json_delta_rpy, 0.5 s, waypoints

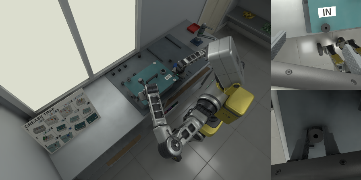R 369 -137 25, 0 0 -100, 99 16 0, 26. L 363 306 308, 24 -19 -95, -43 -90 7, 110. Base. Camera 90 721 1219, 34 -38 -86, -73 -68 1

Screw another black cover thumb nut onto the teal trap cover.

{"right": {"position": {"x": -6.8, "y": 7.3, "z": 70.0}, "rotation": {"roll": 0.1, "pitch": -0.1, "yaw": 5.5}, "grip": 0.15}, "left": {"position": {"x": 0.0, "y": 0.1, "z": -0.1}, "rotation": {"roll": 0.1, "pitch": 0.1, "yaw": 0.0}}}
